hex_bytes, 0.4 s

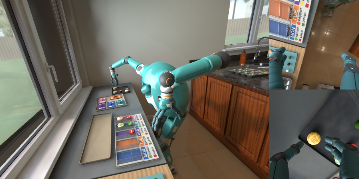R -329 524 1741, 1 100 -2, 80 -3 -60, 58, tips 0 -38 145, 12 37 146, -12 37 147. L 137 412 583, 1 100 -1, 92 -1 39, 126, tips 0 83 141, 12 -82 142, -12 -82 142. Base. Camera 604, -3 34 94, 100 9 0

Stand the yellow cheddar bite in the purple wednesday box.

8177F17FE8008008008AC800800800800800800800800800800800800800800800000800800800800800800800800800800800800
